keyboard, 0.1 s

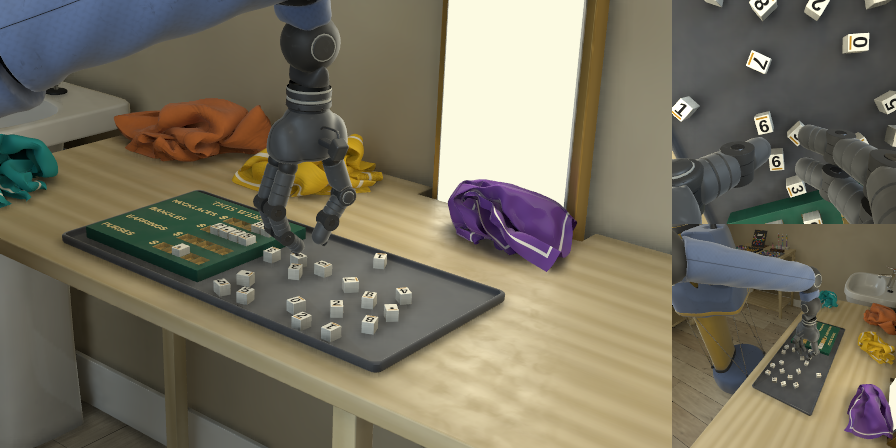R -30 561 1422, -1 100 1, -87 -1 -49, 22, tips 0 -23 177, 15 21 178, -15 21 178. Base. Camera 629, 1 36 93, 100 -2 0

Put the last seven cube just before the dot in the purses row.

> d14 f3 s12 q1
